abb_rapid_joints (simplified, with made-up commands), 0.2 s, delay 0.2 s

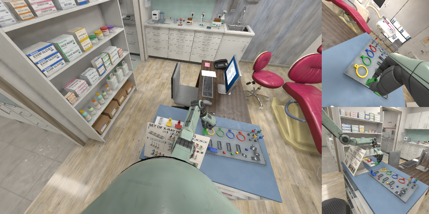R joints 23 33 60 -39 -92 79, 592 -355 116, -10 0 -99, -26 -96 3, 2, tips 20 40 149, 21 71 150, 8 53 79, -13 50 70. Torso joints 818. Base. Camera 107 2 944, 64 2 -77, 3 -100 0
MoveAbsJ [22.9,33.1,59.9,-38.9,-92.2,78.7], v10, fine, tool0;
g_MoveTo 2.1;
Set_thumb [19.6,40.5,148.9];
Set_index [21.3,70.7,150.1];
Set_middle [8.2,52.6,78.7];
Set_ring [-13.4,49.9,69.7];
Set_torso [818.2];
Set_base [0.0,0.0,0.0];

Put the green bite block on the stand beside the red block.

MoveAbsJ [13.8,37.5,50.9,-38.1,-95.1,89.8], v300, fine, tool0;
g_MoveTo 0.1;
Set_thumb [19.7,46.8,146.4];
Set_index [22.3,63.7,148.1];
Set_middle [8.1,53.0,78.1];
Set_ring [-13.4,50.9,68.7];
